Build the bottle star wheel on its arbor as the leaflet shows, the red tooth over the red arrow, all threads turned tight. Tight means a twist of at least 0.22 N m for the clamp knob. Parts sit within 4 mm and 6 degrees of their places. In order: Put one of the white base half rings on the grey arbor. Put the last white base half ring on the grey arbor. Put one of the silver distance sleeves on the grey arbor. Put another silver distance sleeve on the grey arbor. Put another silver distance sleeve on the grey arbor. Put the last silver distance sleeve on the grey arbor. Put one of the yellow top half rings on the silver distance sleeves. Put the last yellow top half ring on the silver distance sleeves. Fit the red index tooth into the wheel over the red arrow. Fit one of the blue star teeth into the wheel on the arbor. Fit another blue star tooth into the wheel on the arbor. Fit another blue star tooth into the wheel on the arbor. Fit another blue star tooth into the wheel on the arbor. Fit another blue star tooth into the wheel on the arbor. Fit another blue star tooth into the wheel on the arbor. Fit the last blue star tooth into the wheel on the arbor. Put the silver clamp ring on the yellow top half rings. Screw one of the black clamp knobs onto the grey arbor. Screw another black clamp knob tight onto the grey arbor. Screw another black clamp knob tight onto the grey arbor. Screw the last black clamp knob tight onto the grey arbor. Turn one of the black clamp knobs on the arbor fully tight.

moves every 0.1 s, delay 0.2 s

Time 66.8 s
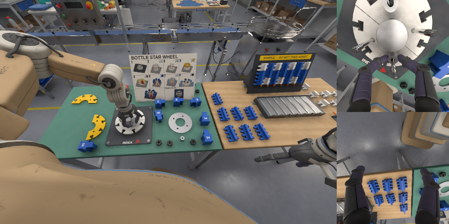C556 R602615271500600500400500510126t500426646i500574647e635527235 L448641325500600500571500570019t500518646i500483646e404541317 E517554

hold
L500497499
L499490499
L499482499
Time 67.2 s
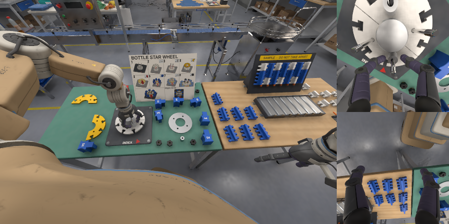C556 R602615271500600500400500510126t500426646i500574647e635527235 L448642325499600500571500570034t500526646i500475646e405541317 E517554

L499479498
L500478499
L500478499
L500477499
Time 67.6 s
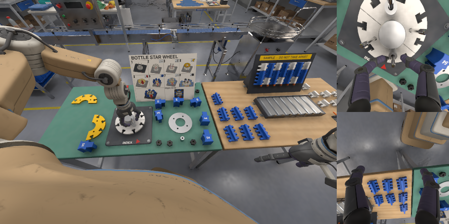C556 R602615271500600500400500510126t500426646i500574647e635527235 L448636325500600501571500570034t500526646i500475646e403538317 E517554

L500477499500501500500
L502478498500503500500
L512485495501509501500
L525493492502518502500t500501500i500499500e530491510
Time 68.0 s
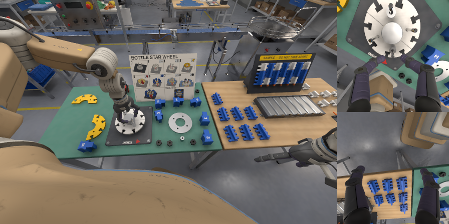C556 R602615271500600500400500510126t500426646i500574647e635527235 L448626325500600501572499570034t500526646i500475646e402532316 E517554

L539502489503528502500
L549509486503536502500
L554513484504539502500
L553515484505538500500
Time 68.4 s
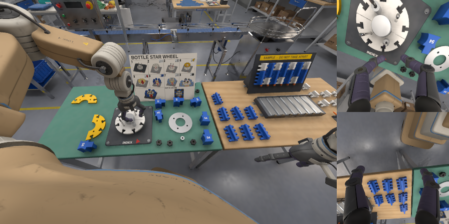C556 R602615271500600500400500510126t500426646i500574647e635527235 L458623323498600504587500549035t500526646i500474646e412529319 E517554

L553516484505539499500
L552517484505540499500
L552517484505540498500e546511493
L552516485505539497500e541511491
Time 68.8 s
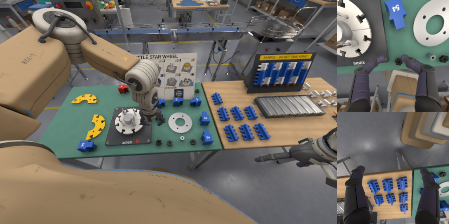C556 R601615271500600500400500510126t500426646i500574647e634527235 L481629317500599511600500493036t500526646i500474646e437533322 E517554

Re500500501 L549515486504537496500e534511489
L546515487503536496500
L536511490503529496500
L526507493502520497500
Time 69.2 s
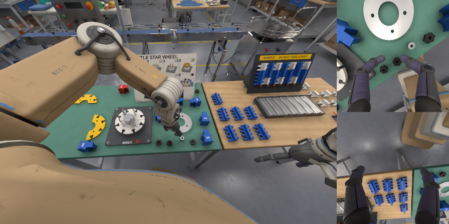C556 R601615271500600500400500510126t500426646i500574647e634527235 L504637311510599514579500439036t500526646i500474646e456538319 E517554

L512503497501510498500
L503500499
hold
L498499500500500499500
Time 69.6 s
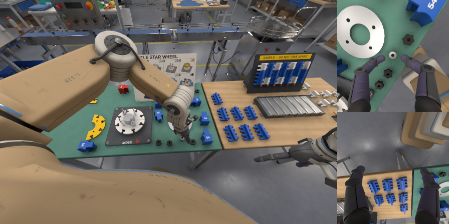C556 R601615271500600500400500510126t500426646i500574647e634527235 L517641308517598512556501417036t500526646i500474646e463541316 E517554

hold
hold
hold
hold
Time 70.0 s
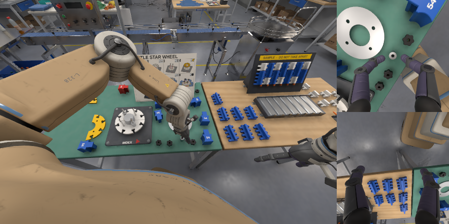C556 R601615271500600500400500510126t500426646i500574647e634527235 L517642308518598512556500417036t500526646i500474646e463541316 E517554

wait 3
L497509499
L496518498
L497521498
L498517499t500495500i500506500
L499510499t500489500i500512500
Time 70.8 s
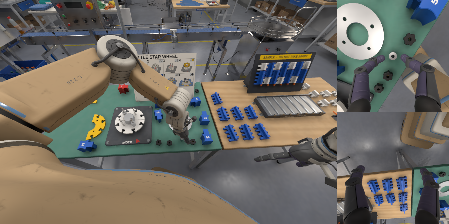C556 R601615271500600500400500510126t500426646i500574647e634527235 L516646308518598512556500417036t500526646i500474646e463544316 E517554

L499504499t500491500i500508500
Lt500496499i500506498
Lt500501500i500501500
Lt500496499i500507498
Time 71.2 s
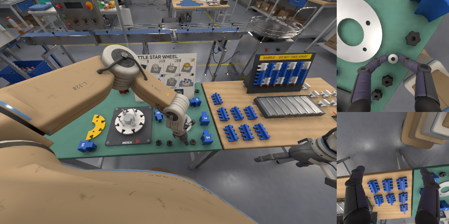C556 R601615271500600500400500510126t500426646i500574647e634527235 L516651308518598512556500417019t500518646i500482647e464548315 E517554

Lt500490497i500514496
Lt500486495i500519492
hold
Li500518492
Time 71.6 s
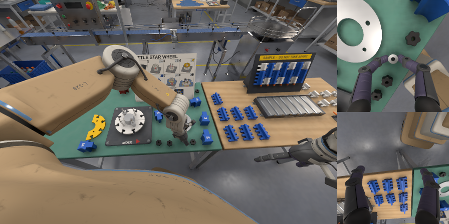C556 R601615271500600500400500510126t500426646i500574647e634527235 L516651308518598512556500417016t500517646i500484646e464549315 E517554

hold
L498497499
L498490499
L495482500
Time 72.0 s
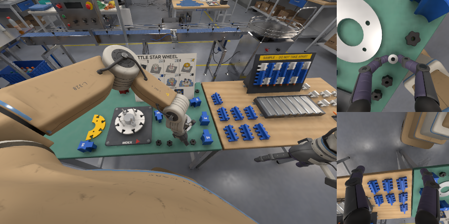C556 R601615271500600500400500510126t500426646i500574647e634527235 L516651308518598512556500417015t500516645i500485646e464549315 E517554

L485479503500498500500
L473478506500496500500
L459477508500495500500
L448476510500494500500
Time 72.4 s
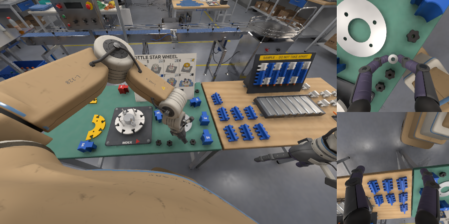C556 R601615271500600500400500510126t500426646i500574647e634527235 L512644309518598513558500418015t500516645i500485646e460544317 E517554

L443475510500493501500
L443475511500493501500
L443475511499494501500
L443475511499494501500e441476495
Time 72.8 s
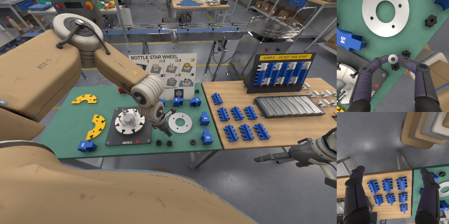C556 R601615271500600500400500510126t500426646i500574647e634527235 L490634313517597515565500424015t500516645i500485646e442535322 E517554

L442475511500493501500
L443476511500493501500
L441481511500493501500e430500476
L439486512500493500500
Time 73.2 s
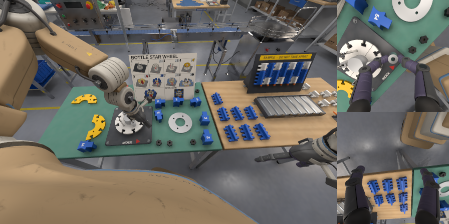C556 R602615271500600500400500510126t500426646i500574647e634527235 L467623318516597516572500431015t500516645i500485646e416525320 E517554

L441493512499493501500
L445498511499493501500e449517462
L460505507500495501500
L475510503500497501500
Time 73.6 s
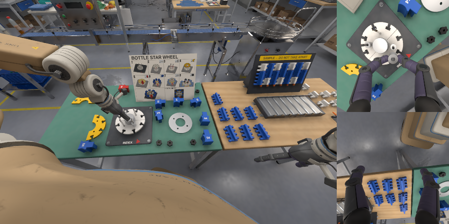C556 R602615271500600500400500510126t500426646i500574647e635527235 L442619323514598517579499438015t500516645i500485646e387527306 E517554

L489507502
hold
hold
hold
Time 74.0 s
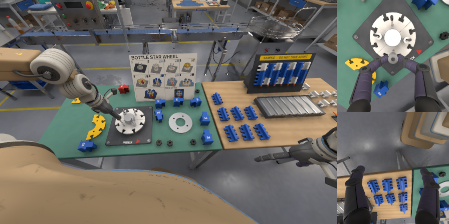C556 R602615272500600500400500510126t500426646i500574647e635527235 L432621324513598517581500441015t500516645i500485646e376533297 E517554

hold
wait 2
L501498499
hold
hold
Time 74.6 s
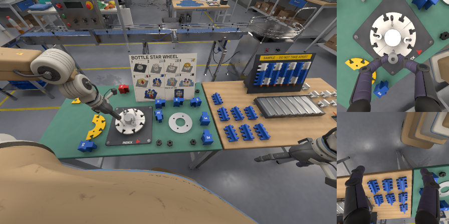C556 R602615272500600500400500510126t500426646i500574647e635527235 L432621324513598517581500441015t500516645i500485646e377533297 E517554

hold
L500502499500500499500
L499505499
L499506499500500499500
L499506499
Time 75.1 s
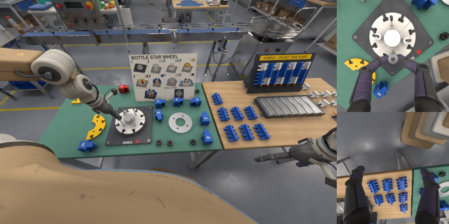C556 R602615272500600500400500510126t500426646i500574647e635527235 L433622324513598517581499441015t500516645i500485646e376533297 E517554

L500510498
L500516498
L500520499
L500523499e503514503
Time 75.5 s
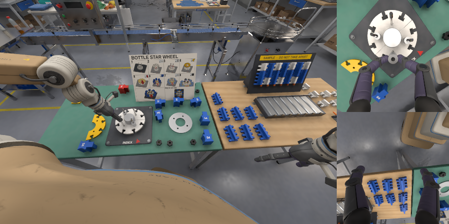C556 R602615272500600500400500510126t500426646i500574647e635527235 L432627324514598517581499441015t500516645i500485646e376535297 E517554

L500523499
L499521499
L499516498
L500510498
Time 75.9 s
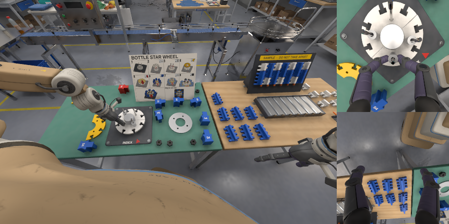C556 R602615272500600500400500510126t500426646i500574647e635527235 L432637324514598517581499441015t500516645i500485646e378540299 E517554

L500504499
hold
hold
L500499499t500490496i500513495
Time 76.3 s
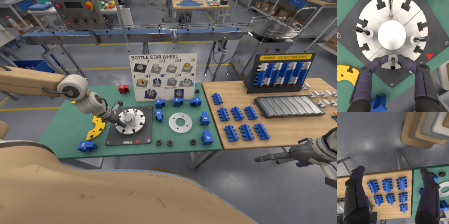C556 R602615272500600500400500510126t500426646i500574647e635527235 L432641324514598517581499441015t500516645i500485646e379542299 E517554

Lt500497499i500505499
Lt500501500i500499500
Lt500503500i500497500
Lt500505500i500495500
Lt500508500i500492500
Lt500506500
hold
R500499499500498500500t500505500i500494500 L500497499
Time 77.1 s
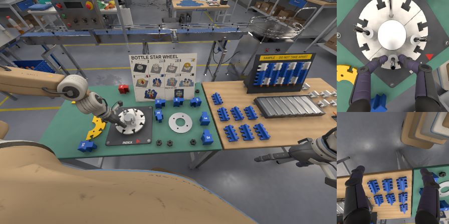C556 R602615272500600500400500510126t500426646i500574647e635527235 L432641324514598517581499441026t500522646i500480646e379542299 E517554

R502500497500489500500t500512500i500488500e500496499 L500489499
R504502495500478500500t500512500i500489500 L500481499
R507503494500467500500t500510499i500489499 L500476499
R509504493500459500500t500507500i500489500 L500475499
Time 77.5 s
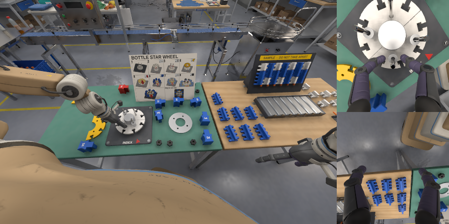C556 R602615271500600500400500503120t500431646i500568647e635526235 L432640324514598517581499441034t500526646i500475646e378542299 E517554

R509505492500456500500t500505500i500489500e503503492 L500475499
R509505492501455500500t500505500i500488500e503502490 L500476499
R509504493501456500500t500506500i500489500e503501490 L501477498499498501500
R508504493500457500500t500507500i500489500 L501478497497494502500
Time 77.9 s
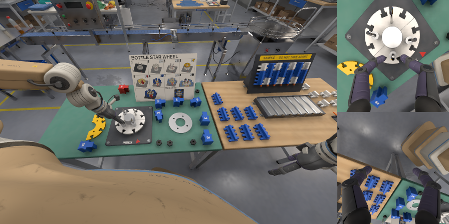C556 R605618269500600499414499449094t500443646i500554647e636528231 L432630324514597518581499441034t500526646i500475646e376538297 E517554

R507503494500464500500t500508500i500488500 L502484494493487505500
R505502495500474500500t500508500i500488500 L503491492489481507500
R503501497501486500500t500508500i500488500 L503494492488480508500
Rt500508500i500489500 L502496492490483506500
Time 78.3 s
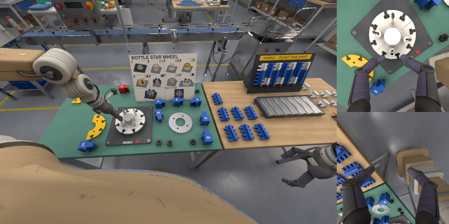C556 R609620267499600500459499409073t500451646i500541647e637529227 L433621323510599514586498450034t500526646i500475646e379534299 E517554

R499498499500500499500t500508500i500495500 L501498495494490503500
Rt500512500i500496500
Rt500512500
Rt500503499i500493498
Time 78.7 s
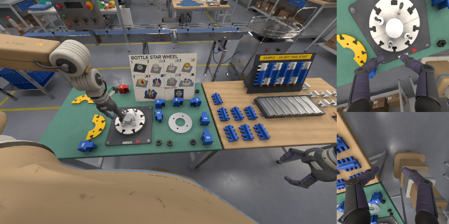C556 R610620266500600500470500404051t500461646i500528647e637529226 L433620320500600501596500472034t500526646i500475646e386530306 E517554

R500499499t500513496i500477492
Rt500506499i500492498
Rt500515497i500485495 B500500503
Rt500497502i500513504 B500500511
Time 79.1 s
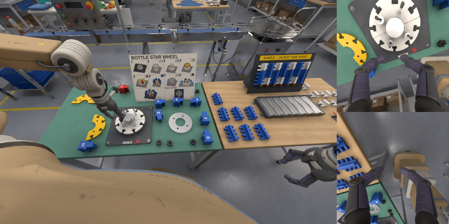C556 R610620266500600500470500405032t500471645i500520645e637529226 L433620320500600500596500472034t500526646i500475646e387530306 E517554

B501499522
B501499534
Rt500497501 B500499546
B500499556
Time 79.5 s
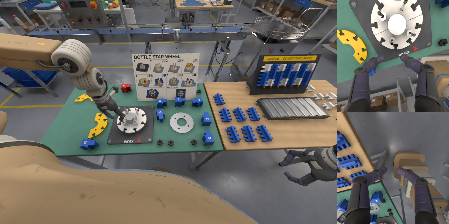C556 R610620266500600500470500405026t500477645i500519645e637529226 L433620320500600500596500472034t500526646i500475646e387530307 E517554

B501499564
B502500570
L500499499 B501499574
B501499579
